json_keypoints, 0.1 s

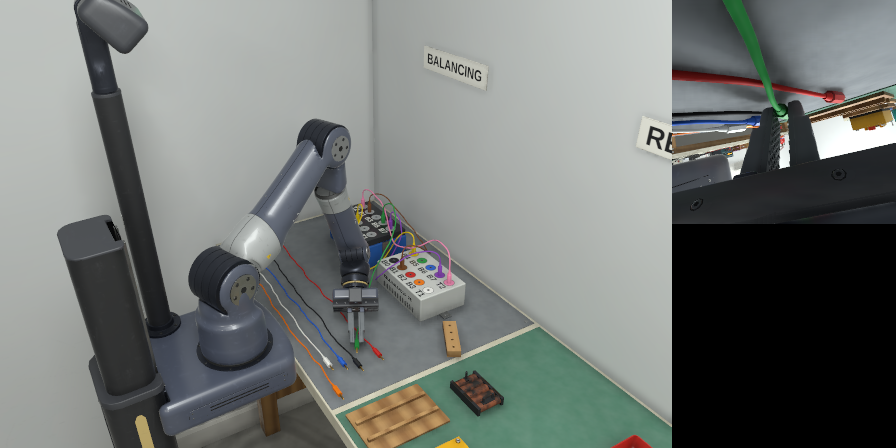R 347 -29 20, -41 -71 -57, 86 -50 0, 11. Base. Camera -210 -995 966, 41 77 -49, 87 -49 -4
{"arm": {"points": [396.7, 55.7, 88.2, 333.8, -21.8, 19.8, 360.2, -37.1, 19.7]}, "base": [0.0, 0.0, 0.000]}

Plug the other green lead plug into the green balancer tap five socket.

{"arm": {"points": [396.0, 52.4, 127.7, 339.0, -23.8, 53.8, 356.6, -34.2, 53.8]}, "base": [0.1, 0.1, 0.000]}
